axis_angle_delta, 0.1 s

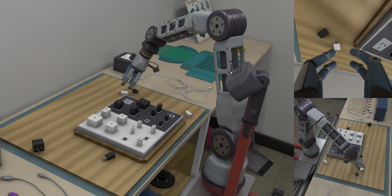R 860 -129 86, 37 20 -91, -47 88 1, 36, tips 18 -26 146, 18 26 147, -18 26 147, -18 -26 147. Base. Camera 108 1214 789, 39 -81 -45, -87 -48 11

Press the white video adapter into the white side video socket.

position: 1.8 -1.1 -1.2; rotation: 0.17 -0.72 0.67 2.6; gripper: 3.6; thumb: 0.0 0.0 0.0; index: 0.0 0.1 0.0; middle: 0.0 -0.1 0.0; ring: 0.0 0.1 -0.1
base: 0.0 0.0 0.0
